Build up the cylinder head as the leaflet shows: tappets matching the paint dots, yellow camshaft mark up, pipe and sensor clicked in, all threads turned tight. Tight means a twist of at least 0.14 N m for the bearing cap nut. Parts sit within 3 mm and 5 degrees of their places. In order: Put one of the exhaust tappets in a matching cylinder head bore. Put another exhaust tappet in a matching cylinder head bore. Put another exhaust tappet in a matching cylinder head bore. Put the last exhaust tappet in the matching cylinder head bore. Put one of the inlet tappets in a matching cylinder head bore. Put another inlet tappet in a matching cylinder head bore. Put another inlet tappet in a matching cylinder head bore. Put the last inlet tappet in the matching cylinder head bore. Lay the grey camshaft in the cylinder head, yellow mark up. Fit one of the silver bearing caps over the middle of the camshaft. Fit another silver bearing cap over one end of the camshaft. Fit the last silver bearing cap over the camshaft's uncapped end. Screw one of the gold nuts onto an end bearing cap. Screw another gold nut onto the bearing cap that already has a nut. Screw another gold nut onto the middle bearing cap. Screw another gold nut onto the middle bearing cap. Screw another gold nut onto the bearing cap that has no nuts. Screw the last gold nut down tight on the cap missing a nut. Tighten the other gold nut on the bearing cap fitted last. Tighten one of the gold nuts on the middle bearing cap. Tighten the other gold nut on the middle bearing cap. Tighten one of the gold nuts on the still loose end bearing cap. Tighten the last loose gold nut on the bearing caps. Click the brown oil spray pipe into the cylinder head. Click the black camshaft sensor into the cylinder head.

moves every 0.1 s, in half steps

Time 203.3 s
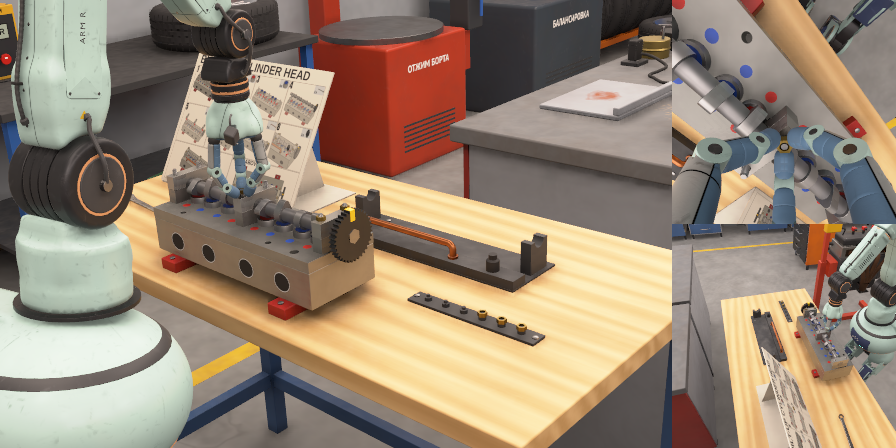C522 R456623595500600500414500552009t500488646i511505646m489506646e421499543

R501502502501612502500
R501500502501612502500
R501498502500610500500
R501500502500610500500
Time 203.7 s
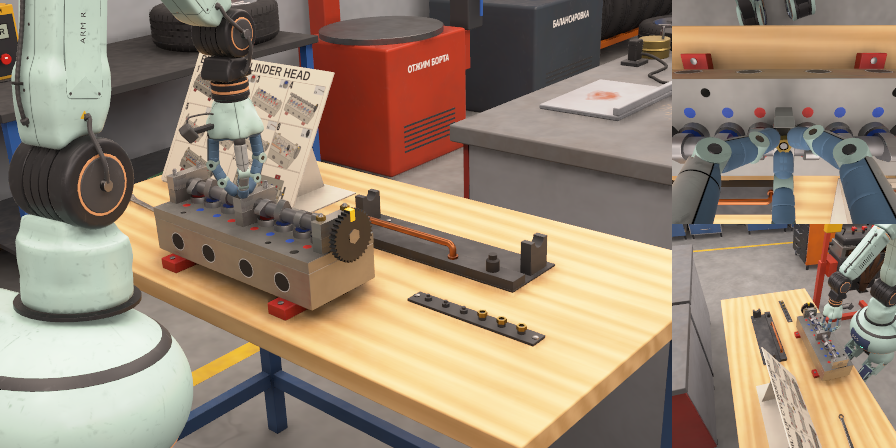C522 R456623595500600500482500598009t500487646i511505647m489506647e421499543

R500500500503608501500
R500498500503610501500
R501500502500610500500
R501500502500608500500
